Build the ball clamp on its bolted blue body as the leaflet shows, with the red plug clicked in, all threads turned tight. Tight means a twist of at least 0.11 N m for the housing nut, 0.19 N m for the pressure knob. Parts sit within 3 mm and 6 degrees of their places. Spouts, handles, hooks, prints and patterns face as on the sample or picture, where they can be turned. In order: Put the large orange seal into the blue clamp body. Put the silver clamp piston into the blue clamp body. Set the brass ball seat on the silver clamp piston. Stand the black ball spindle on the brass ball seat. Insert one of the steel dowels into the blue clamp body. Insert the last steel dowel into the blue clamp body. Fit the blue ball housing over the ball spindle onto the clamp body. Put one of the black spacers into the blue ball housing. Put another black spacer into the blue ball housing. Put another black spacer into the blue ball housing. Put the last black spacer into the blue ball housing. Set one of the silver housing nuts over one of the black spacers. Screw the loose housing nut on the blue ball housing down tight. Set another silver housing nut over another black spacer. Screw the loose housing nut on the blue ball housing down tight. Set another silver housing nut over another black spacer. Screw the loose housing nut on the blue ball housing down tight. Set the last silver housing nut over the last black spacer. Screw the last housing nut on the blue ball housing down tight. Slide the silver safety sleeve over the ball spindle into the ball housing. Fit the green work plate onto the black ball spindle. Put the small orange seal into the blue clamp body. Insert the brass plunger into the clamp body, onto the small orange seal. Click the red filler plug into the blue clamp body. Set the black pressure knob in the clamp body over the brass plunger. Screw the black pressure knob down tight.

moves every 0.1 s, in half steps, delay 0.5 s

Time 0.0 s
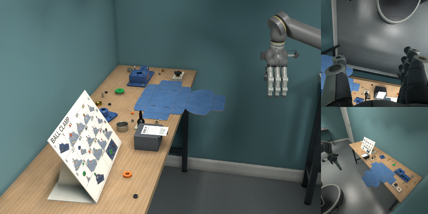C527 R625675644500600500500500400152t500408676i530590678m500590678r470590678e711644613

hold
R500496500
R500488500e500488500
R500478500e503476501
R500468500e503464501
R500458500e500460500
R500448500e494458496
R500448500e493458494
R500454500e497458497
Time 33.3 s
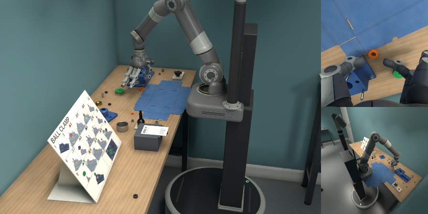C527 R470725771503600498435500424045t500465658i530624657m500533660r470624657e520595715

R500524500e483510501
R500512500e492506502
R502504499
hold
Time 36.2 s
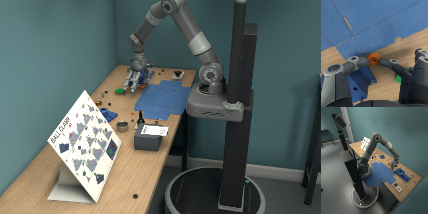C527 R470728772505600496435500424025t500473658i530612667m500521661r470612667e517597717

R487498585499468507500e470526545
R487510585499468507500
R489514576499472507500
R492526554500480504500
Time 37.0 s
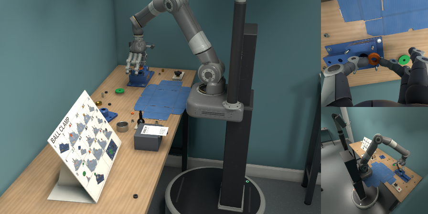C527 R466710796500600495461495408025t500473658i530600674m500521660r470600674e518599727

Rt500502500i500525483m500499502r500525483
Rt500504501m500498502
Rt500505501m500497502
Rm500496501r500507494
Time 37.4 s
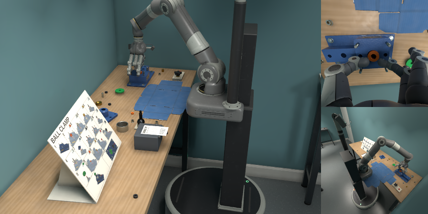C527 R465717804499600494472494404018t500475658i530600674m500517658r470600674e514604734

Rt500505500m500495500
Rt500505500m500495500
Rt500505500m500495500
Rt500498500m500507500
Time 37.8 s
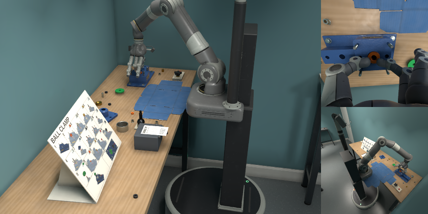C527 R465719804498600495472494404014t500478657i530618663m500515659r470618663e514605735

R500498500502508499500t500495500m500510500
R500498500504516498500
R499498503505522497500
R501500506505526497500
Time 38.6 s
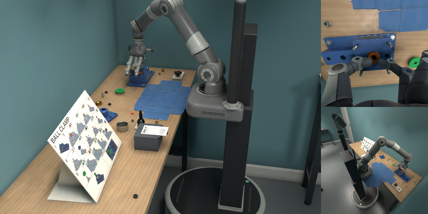C527 R465719804499600496466496406012t500481658i530625657m500516660r470625657e513604733

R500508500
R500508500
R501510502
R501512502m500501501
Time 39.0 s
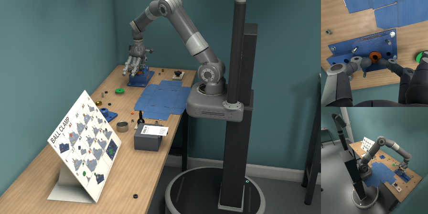C527 R465720805500600500452500412015t500480658i530625657m500518660r470625657e512605731

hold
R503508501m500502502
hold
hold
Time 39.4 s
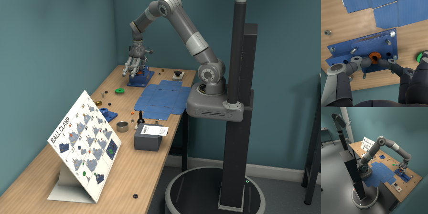C527 R465721805500600500451500413014t500480658i530625657m500518659r470625657e511605732

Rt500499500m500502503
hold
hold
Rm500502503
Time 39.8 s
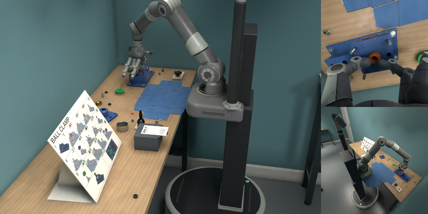C527 R464722805500600500451500413015t500480658i530625657m500518659r470625657e511605732

R502508499502500499500
R501510497505500497500
R501512497m500502503
R503516497505500496500
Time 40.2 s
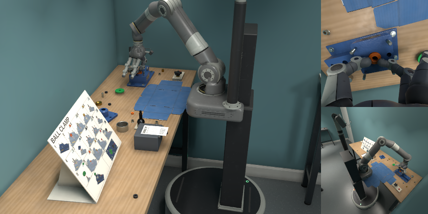C527 R464722805500600500451499413015t500480658i530625657m500518659r470625657e511605732

R504516498t500499501
R502516499
Rt500499502
R504514498
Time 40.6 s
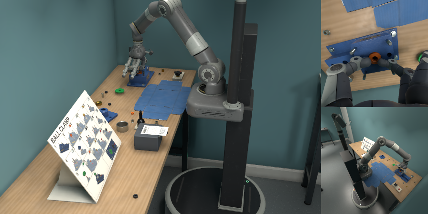C527 R464722805500600501451501413016t500479657i530625657m500518660r470625657e511605731

Rm500503503
Rm500503504
Rt500499503m500504504
hold
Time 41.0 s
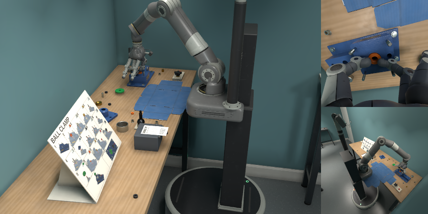C527 R464723805502600504451504413015t500479657i530625657m500518660r470625657e510605730

hold
R502492499
R501468502t500494502m500508503
R494444516501502502500t500495500
R485434535501506502500t500497499m500502498
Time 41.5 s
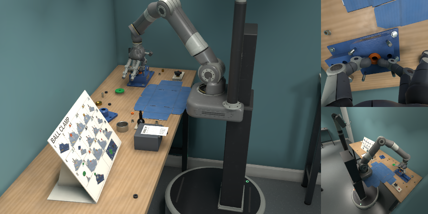C527 R464723805502600504451504413015t500480657i530625657m500518660r470625657e510605730

R472454564499510503500m500499497
R462484586500514504500t500500499e464548550
R459504596500516504500
R458508599501516506500
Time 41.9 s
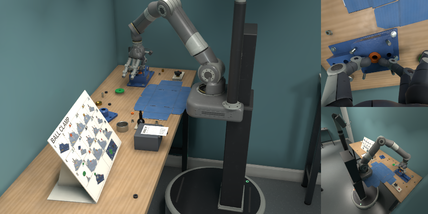C527 R464720805502600503451504413020t500478659i530625657m500522663r470625657e511604730

R458510599501518506500
R459514596503516505500
R464526580503512505500
R474536558503510505500
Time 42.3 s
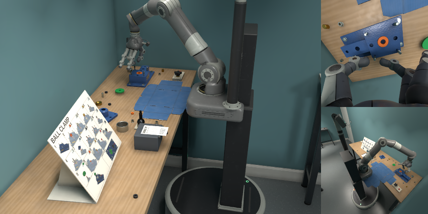C527 R459710818500600503445503417024t500475658i530625657m500523661r470625657e508609736

R486538533503506505500
R494532511
R498518501
hold
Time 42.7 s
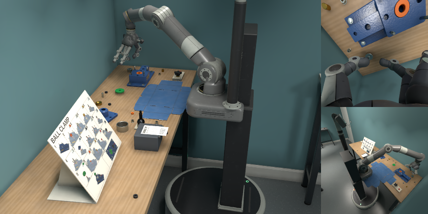C527 R450712839498600504434501424024t500475658i530625657m500523660r470625657e502627753

hold
R500500500
hold
hold
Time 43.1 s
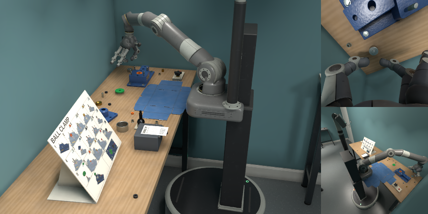C527 R446720847495600504431500428024t500475658i530625657m500523660r470625657e500637761

R499518503
R499536503
R497544503
R499540503
R501534502
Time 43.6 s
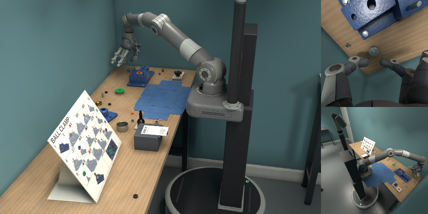C527 R446720847495600505431500428024t500475658i530625657m500523660r470625657e500637760

R500528500
R500514500
R500504500
hold
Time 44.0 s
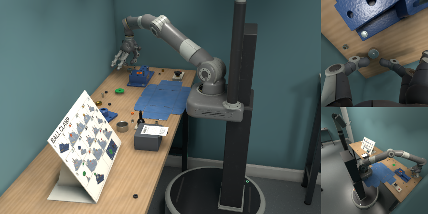C527 R446727848495600505431500428024t500475658i530625657m500523660r470625657e499640761

hold
hold
hold
R500500500t500504500m500495500
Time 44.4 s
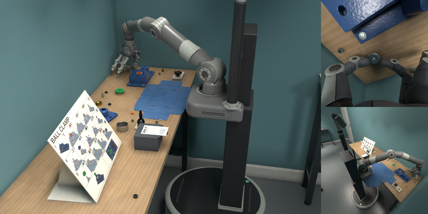C527 R446733848495600505431500428024t500475658i530625657m500523660r470625657e499642762

R500502500
Rt500504500m500495500
Rt500504500m500495500
Rm500495500
Rt500503500m500495500
Rt500504500m500495500
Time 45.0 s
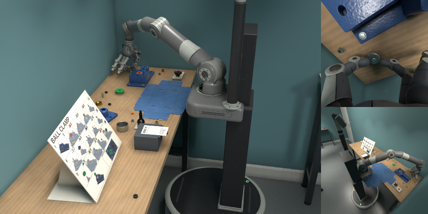C527 R446733848495600505431500428021t500477658i530625657m500521660r470625657e499642762

Rt500504500m500495500
Rt500504500m500495500
Rt500504500m500498500
Rt500502498i500499501m500496497r500499501
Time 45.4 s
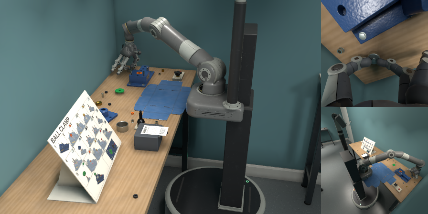C527 R446733848495600505431500428011t500481658i530625657m500515660r470625657e499642762

Rt500502497i500496503m500494496r500496504
Rt500503497i500495504m500493496r500494505
Rt500504498i500495504m500492497
Rt500505498i500493506m500492497r500496503
Rt500506497i500493505m500491496r500495504
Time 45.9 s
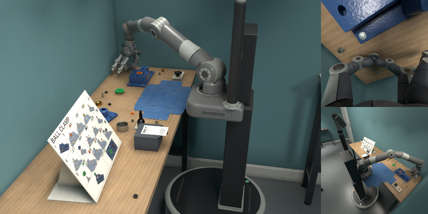C527 R446733848495600505431500428004t500484659i530625657m500511661r470625657e499642762

Ri500493505m500491495r500493505
hold
Rt500507496i500495503m500489494r500495503
R500498500t500508496i500494504r500495503
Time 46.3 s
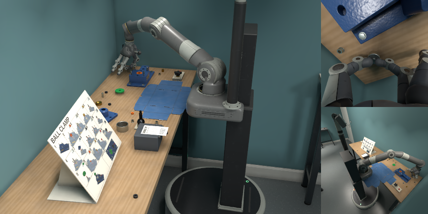C527 R446733848495600505431500428004t500483658i530620661m500511660r470619662e499642762

R500482500i500494504m500488493r500494503
R501460497500502500500t500509495i500495503m500487492r500495503e498488490
R505436491500506500500i500496502m500486492r500495503
R507424481499510498500i500496502m500486491r500496503
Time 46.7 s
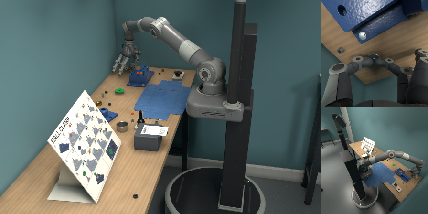C527 R446733848495600505431500428004t500483659i530612666m500511661r470612667e499642762

R513422465499518498500t500510494i500496502m500485491r500496503
R519432451500526500500i500496502m500484490r500496502
R525448440500532500500t500511493i500496502r500496502
R528462436499534498500i500496502m500483490r500496502
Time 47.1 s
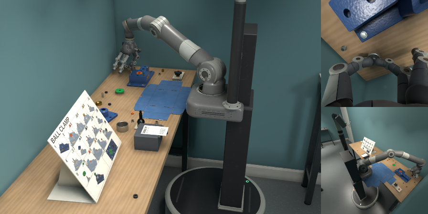C527 R446727848495600505430500428004t500484659i530606671m500511661r470606670e499640761

R528474436499534498500t500512493i500496502m500482489r500496502
R527478435499536498500
R527480435499536498500i500497502r500497501
R527480435499534498500e510462436
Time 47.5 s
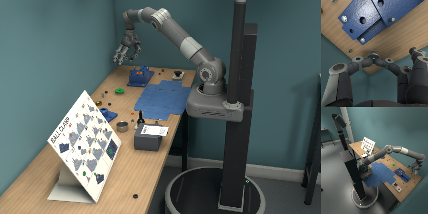C527 R449712839495600506420500440004t500484659i530601673m500511661r470601673e500628753

R528482436499534498500e511464438
R526484437499534498500t500512492i500498501r500499501e515466442
R524498443499532498500
R520516449499528498500
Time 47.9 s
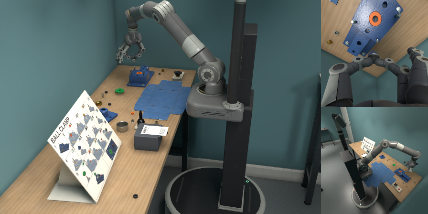C527 R455706825497600507407500464004t500484659i530597675m500510661r470597675e503615738

R515532465497518499500
R509540481498510501500
R503538492500504500500
R501530497
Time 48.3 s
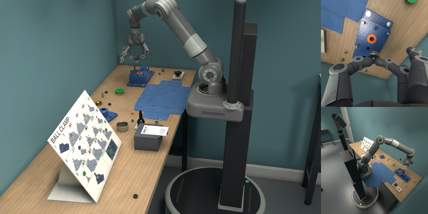C527 R461703811499600508401500489004t500484659i530595676m500510661r470596676e506606724

R500516500
hold
hold
hold
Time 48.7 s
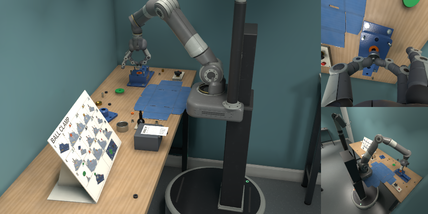C527 R464710805500600507400500502004t500484659i530595676m500510661r470595677e507604719

hold
R502504499
R502508499
R500510500
R500510500
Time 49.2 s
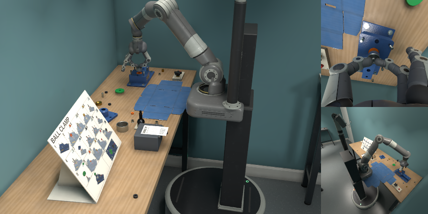C527 R464713805500600507400500502004t500484659i530595676m500510661r470595677e506605719

hold
hold
hold
R500506500t500513492m500481488
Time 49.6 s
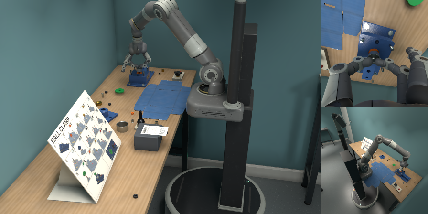C527 R464715805500600507400500502004t500484659i530595676m500510661r470595677e506605719

R500512500t500513491
R500516500m500481487
R500514500
R502518499m500480487
R502524499
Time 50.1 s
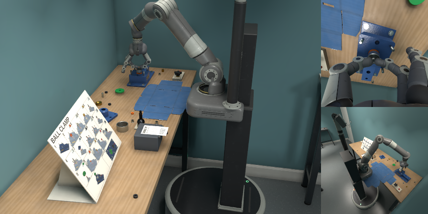C527 R464716805500600507400500502004t500484659i530595676m500510661r470595677e505606720

R502526499
R502526499
hold
hold
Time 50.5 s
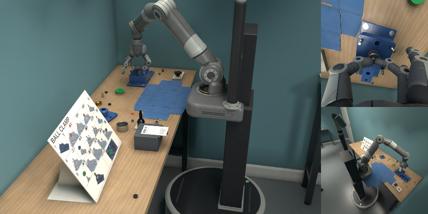C527 R464718805500600507400500502004t500484658i530595676m500511661r470595677e505606720

hold
R502518499
R502526499e485514500
R501528497e485514500
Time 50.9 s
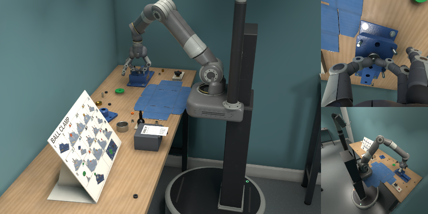C527 R464721805500600507400500502004t500484658i530595676m500511660r470595677e504607721

R499528498
hold
R499526498
hold
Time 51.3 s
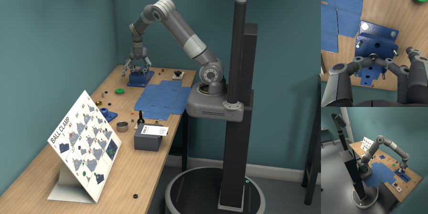C527 R464722805500600507400500502004t500484658i530595676m500511660r470595677e503607721

R501526497
hold
hold
R499520498
R499512498
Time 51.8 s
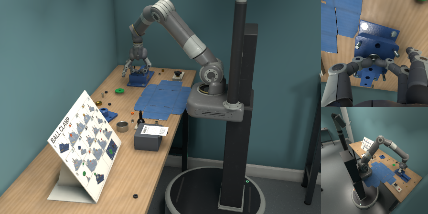C527 R464723805500600508400499502005t500483656i530595676m500512659r470595677e502609721

R501506497
R501502497t500510496m500485492
R501500497t500503498m500494497
Rt500499499m500500499
R500500500t500497499m500502499
Rt500496499m500504499
R500498500t500495500i500502499m500506500r500502499
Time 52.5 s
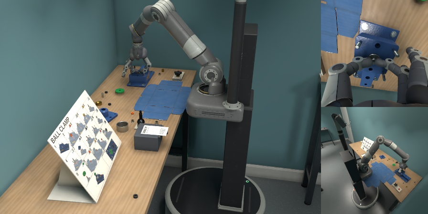C527 R464723805500600507400500502004t500483657i530595676m500511659r470595677e502608721

Rt500497501i500515492m500506501r500515491
Ri500519489r500522487
Ri500519488m500503501r500523485
Ri500516489r500516488
Ri500512491r500509492
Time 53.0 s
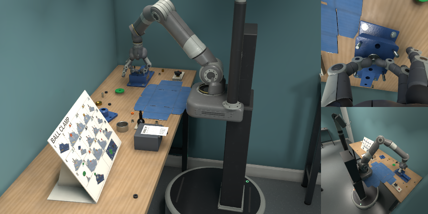C527 R464723805500600507400500502008t500482657i530595676m500513659r470595677e503608721

R500496500i500508493r500506495
R500480500
R498460496t500496500i500504497m500504500
R486446480500494500500t500487501m500513500
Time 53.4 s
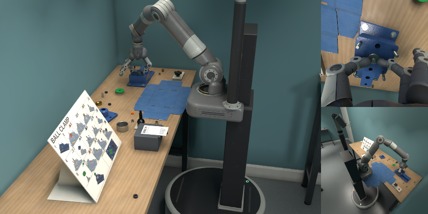C527 R464722805500600507400500502016t500479657i530611667m500518660r470614665e503608721

R475442461497486499500t500486500i500505496m500514500
R460464437497476499500
R448490421497470499500
R442506412497468499500t500497501e499496465
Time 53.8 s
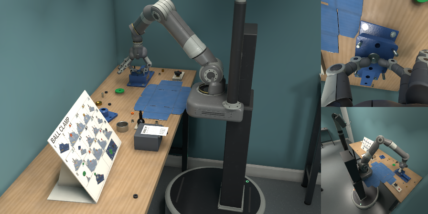C527 R464721805500600507400500502017t500478658i530620661m500519660r470624657e503607720

R445512413497468499500t500499500
R445514413497468499500i500502498
R445514413497468499500
R442514412497468499500
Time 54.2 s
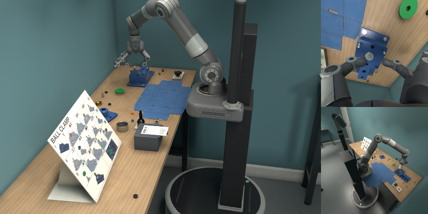C527 R459710796499600506400500492041t500467658i530625656m500532660r470625657e508602715

R442512412497468499500
R445512413497468499500e486510474
R445514413497468499500e483512473
R442514412497466499500e482514475
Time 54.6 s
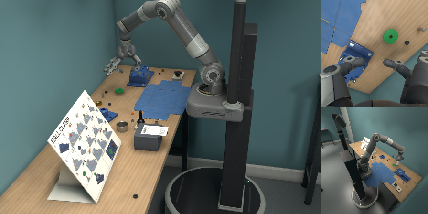C527 R447712777499600505405500467046t500464658i530623659m500533660r470625657e509602708

R443512414497468499500
R445512413497468499500
R445514413498468501500
R448514421498470501500
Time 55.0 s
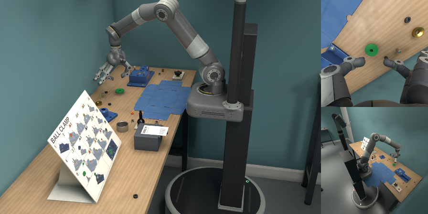C527 R434715758499600503416501445046t500464657i530623659m500533660r470625657e506603703

R456514432497476499500
R472518458497484499500
R487522482
R498516496
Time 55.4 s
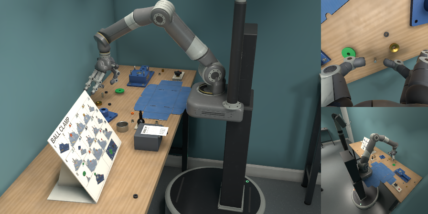C527 R421718738500600501433501426046t500464657i530623659m500533660r470625657e502607698

R500506500501500502500
hold
hold
hold
